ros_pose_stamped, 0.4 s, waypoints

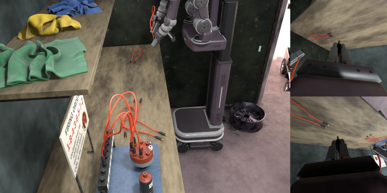R 373 -113 1086, 45 34 -82, -61 79 0, 14. L 374 118 1087, 46 -35 -81, 62 79 1, 13. Base. Camera 428 1784 1831, 2 -81 -58, -100 2 -6
right_pose: {position: {x: 0.3731, y: -0.1132, z: 1.0859}, orientation: {x: -0.307, y: 0.904, z: 0.095, w: 0.283}}
right_gripper: {position: 0.0136}
left_pose: {position: {x: 0.3740, y: 0.1182, z: 1.0868}, orientation: {x: 0.312, y: 0.900, z: -0.095, w: 0.290}}
left_gripper: {position: 0.0132}
base: {forward: 0.0000, left: 0.0000, turn_left: 0.000}

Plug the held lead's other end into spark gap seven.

right_pose: {position: {x: 0.3731, y: -0.1147, z: 1.0858}, orientation: {x: -0.307, y: 0.904, z: 0.095, w: 0.283}}
right_gripper: {position: 0.0001}
left_pose: {position: {x: 0.3740, y: 0.1166, z: 1.0869}, orientation: {x: 0.312, y: 0.900, z: -0.095, w: 0.290}}
left_gripper: {position: 0.0000}
base: {forward: 0.0000, left: 0.0178, turn_left: 0.000}
